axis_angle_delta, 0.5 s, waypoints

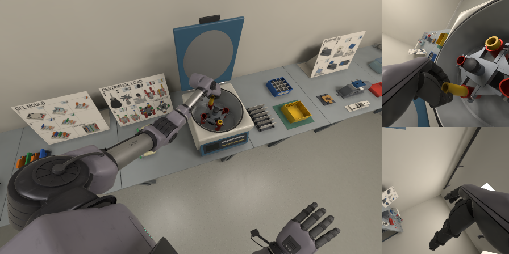R 414 -302 393, 87 -42 -24, 41 38 83, 96, tips 15 -12 123, 26 105 124, 5 106 125, -16 106 122, -40 102 103. L 707 316 220, 22 22 -95, -71 71 0, 22, tips 15 -27 124, 22 -65 126, 5 -63 125, -12 -43 56, -28 -40 51. Base. Camera 205 42 930, 32 29 -90, 68 -73 0

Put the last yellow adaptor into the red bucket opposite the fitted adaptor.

right position: 0.0 0.0 0.0; index: 0.0 0.0 0.0; ring: 0.0 0.0 0.0
left position: 0.0 0.0 -4.9; rotation: 0.96 -0.18 -0.22 0.1; gripper: 0.7; thumb: 0.3 -1.4 -0.4; index: -0.1 0.9 -0.3; middle: 0.0 0.5 -0.2; ring: 0.0 0.0 0.0; little: 0.0 0.1 0.1
base: 0.0 0.0 0.0
